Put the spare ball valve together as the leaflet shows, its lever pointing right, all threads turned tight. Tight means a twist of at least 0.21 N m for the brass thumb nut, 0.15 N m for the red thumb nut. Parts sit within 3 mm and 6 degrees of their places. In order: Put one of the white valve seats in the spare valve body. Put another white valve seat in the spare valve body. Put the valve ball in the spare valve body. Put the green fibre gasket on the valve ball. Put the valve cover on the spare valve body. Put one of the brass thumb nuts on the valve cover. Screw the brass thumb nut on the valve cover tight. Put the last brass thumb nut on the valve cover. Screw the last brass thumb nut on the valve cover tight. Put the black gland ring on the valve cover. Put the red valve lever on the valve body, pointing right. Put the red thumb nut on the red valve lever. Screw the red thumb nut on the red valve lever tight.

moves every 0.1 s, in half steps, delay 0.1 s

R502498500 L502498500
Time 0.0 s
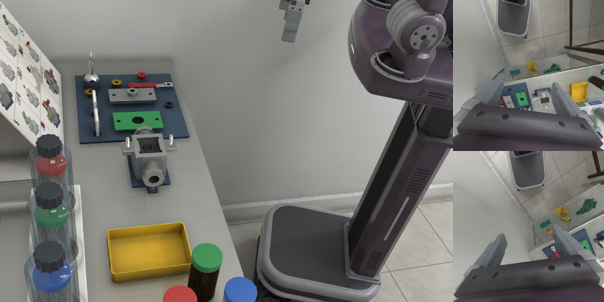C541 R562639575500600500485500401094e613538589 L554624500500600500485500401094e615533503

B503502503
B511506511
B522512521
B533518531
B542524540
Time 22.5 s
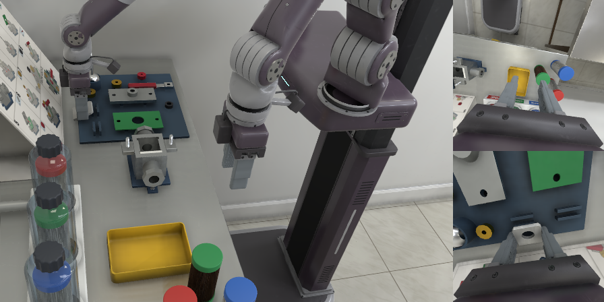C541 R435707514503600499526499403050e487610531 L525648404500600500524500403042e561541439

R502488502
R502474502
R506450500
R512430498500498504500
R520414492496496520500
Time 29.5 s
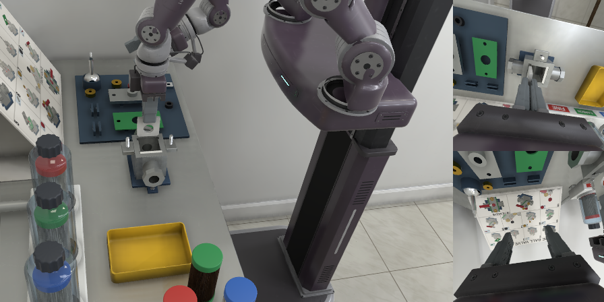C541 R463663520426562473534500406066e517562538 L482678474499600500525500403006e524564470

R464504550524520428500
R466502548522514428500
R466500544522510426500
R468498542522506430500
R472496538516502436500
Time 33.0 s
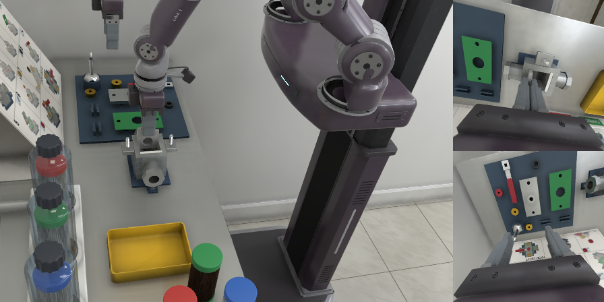C541 R451664536500600500525500403066e503562545 L482688475500600500526500403006e519571470

L502508498
L502508498
L502508500
L502508500
L502508500
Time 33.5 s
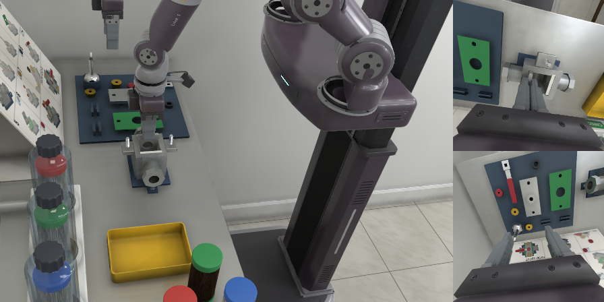C541 R450664536500600500525500403066e503562545 L482691475500600500526500403006e518573471

hold
hold
hold
R494502506500500500495 L502498498500500500512
R482508514500500500480 L502496498
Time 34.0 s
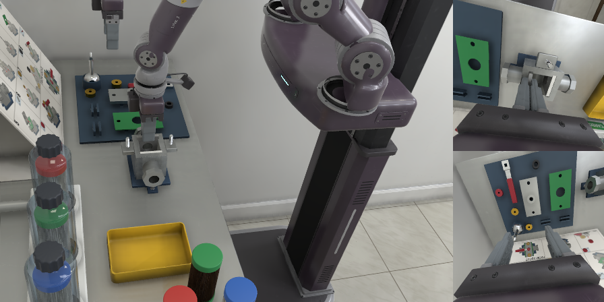C541 R450665537500600500525500403063e503563545 L482692475500600500526500403007e518574471

R464516528 L502484500
R450526538500500500490 L504470496
R450538538 L512448484
R460546532 L524432464500500500505
R478538520 L540432438
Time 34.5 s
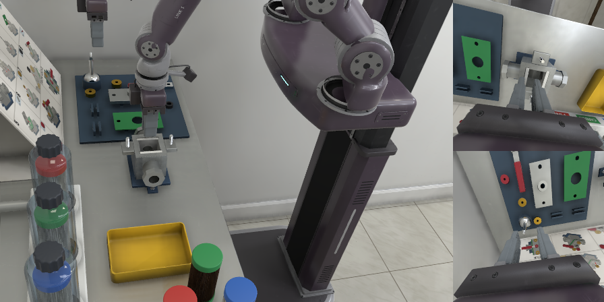C541 R437675546501600499525499403036e494575549 L485680469500600500526500403023e523565468

R494528506 L554440414500500498503
R502514500 L562444402
L564446400498500500504
L564446402
L564446402498500498503
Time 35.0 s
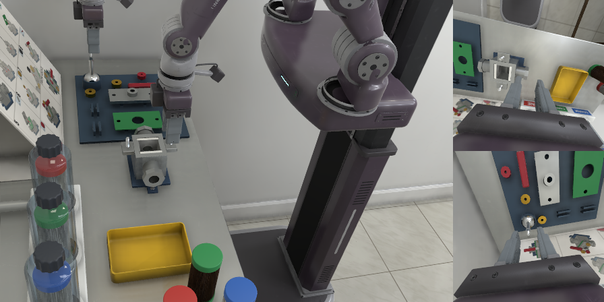C541 R437677546500600500525500403036e492578550 L500665444499600500526500403033e538551454

L562446402
L562446402500500498504
L562446402
L562446402498500498503
L560448404
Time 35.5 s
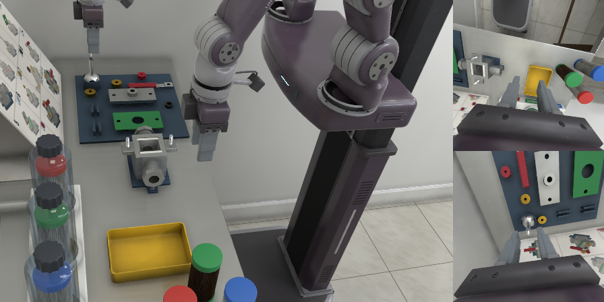C541 R437677546500600500525500403036e492578550 L516650417499600500526501403040e555542444

L558452410
L546470428
L534492448
L520512468
L510522486498500498503
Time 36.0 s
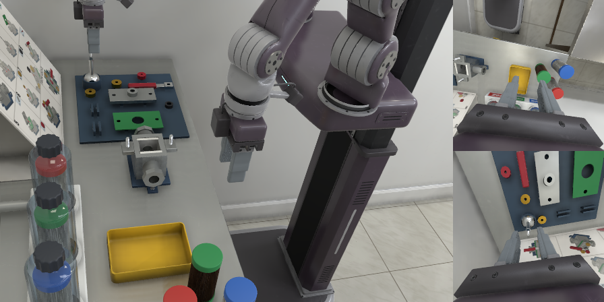C541 R437677546500600500525500403036e492578550 L525647403500600500526500403040e561541439

L504516496
hold
hold
hold
hold
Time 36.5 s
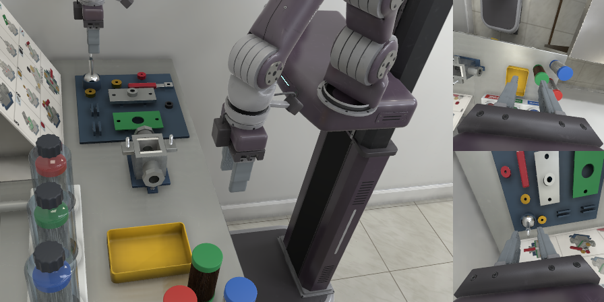C541 R437677546500600500525500403036e492578550 L525649402501600499526499403043e560542438

hold
R496504500500506500500
R494510500500510500500
R494524500500510500500
R496534502500506502500
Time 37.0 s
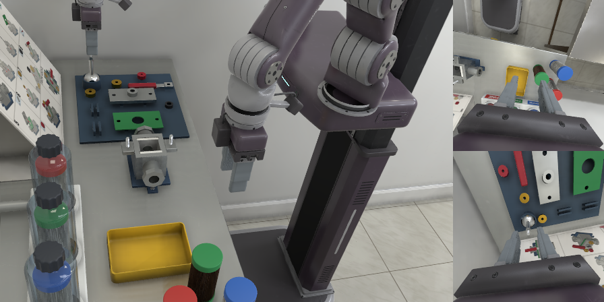C541 R436680546500600500519500402036e491581550 L525649402501600499526499403043e560542438

R500542502500504502500
R502540502
R502530500
R502518500
hold
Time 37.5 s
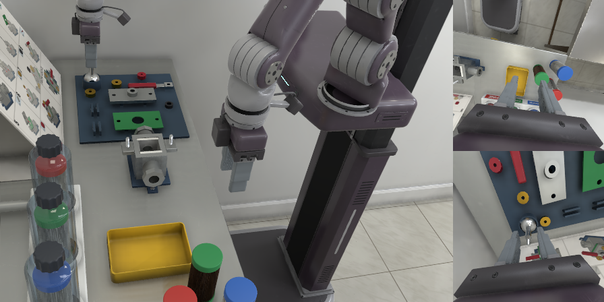C541 R435690546500600500518500402036e488587549 L525649402501600499526499403043e560542438

R502500502
R502498502500500500464
hold
hold
hold
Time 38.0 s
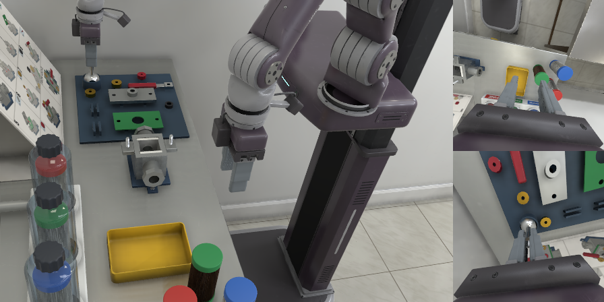C541 R435690546500600500518500402011e488587549 L525649402501600499526499403043e560542438

hold
hold
R502486500
R502470500
R502446498
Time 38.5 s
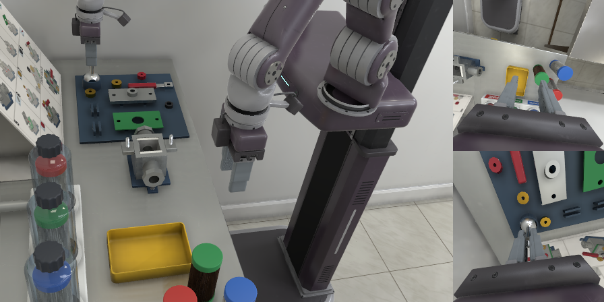C541 R435686546500600500518500402012e489585549 L525649402501600499526499403043e560542438

R508426490
R520430472
R534446450500498500500
R548466426
R558478408500498500500
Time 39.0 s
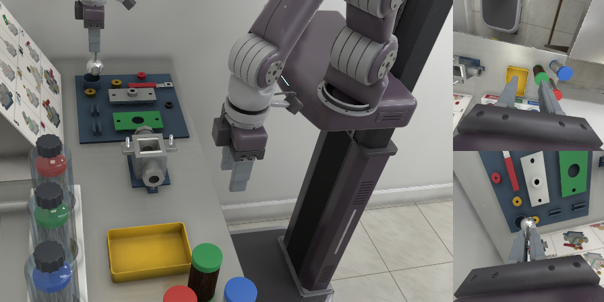C541 R443673533499600500518501402012e496572544 L525649402501600499526499403043e560542438

R564486400500496498500
R566484398
R566484400498496500500
R566484400
R566486400
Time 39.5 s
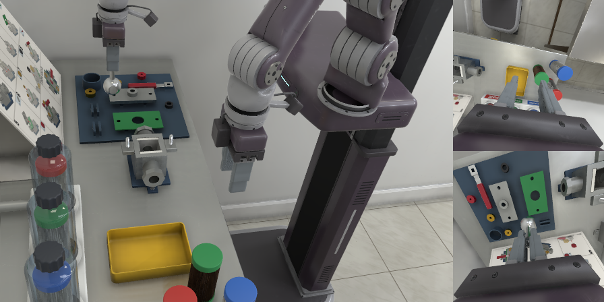C541 R458669509499600500521501402012e506565529 L525649402501600499526499403043e560542438

R566486400500498498500
R564486400500496498500
R564484400498496500500
R564486404
R560488410498498500500
